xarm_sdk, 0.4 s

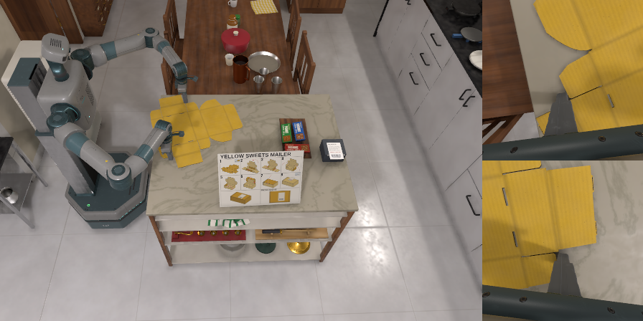R 561 -229 12, 1 0 -100, 0 -100 0, 0. L 622 212 12, 3 1 -100, -1 -100 -1, 0. Base. Camera 858 -1394 1637, 5 57 -82, 100 -4 3
right.set_servo_cartesian([560.5, -229.4, 12.2, 179.9, -0.6, -0.1])
right.set_gripper_position(0)
left.set_servo_cartesian([621.9, 211.7, 12.4, -179.4, -1.5, -0.4])
left.set_gripper_position(0)
base.move(0.0, 0.0, 0.0)

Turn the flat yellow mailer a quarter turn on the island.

right.set_servo_cartesian([499.9, -219.9, 11.2, 179.9, -0.1, -0.1])
left.set_servo_cartesian([662.3, 187.9, 12.8, -179.5, -6.8, -0.4])
